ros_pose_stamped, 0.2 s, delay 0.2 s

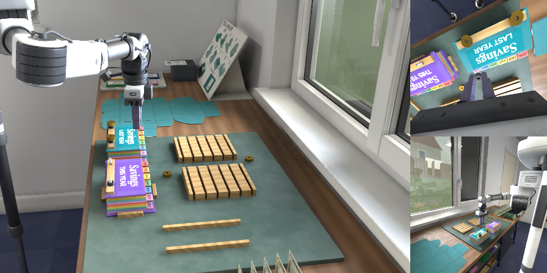R 550 -29 136, 0 1 -100, 17 99 1, 15. Base. Camera 521 -1247 627, 17 90 -40, 98 -17 2
pose: {position: {x: 0.5499, y: -0.0293, z: 0.1358}, orientation: {x: 0.085, y: 0.996, z: 0.003, w: 0.000}}
gripper: {position: 0.0149}
base: {forward: 0.0000, left: 0.0000, turn_left: 0.000}

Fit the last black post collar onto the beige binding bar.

pose: {position: {x: 0.5133, y: -0.1169, z: 0.1379}, orientation: {x: 0.085, y: 0.996, z: 0.001, w: -0.001}}
gripper: {position: 0.0000}
base: {forward: 0.0000, left: -0.0001, turn_left: 0.000}
